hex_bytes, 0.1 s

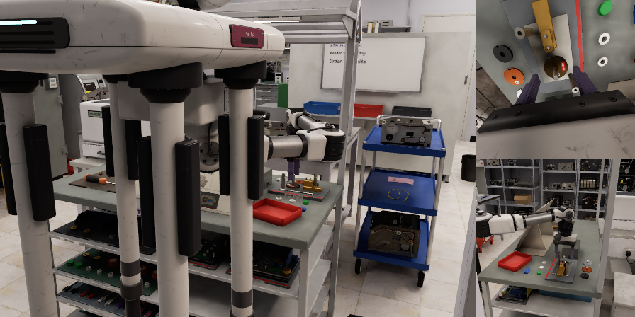R 217 444 1479, 0 100 0, -42 0 -91, 65. Base. Camera 514, 0 25 97, 100 -1 0

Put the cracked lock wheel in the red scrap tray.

7FF80087980080080068E800800800
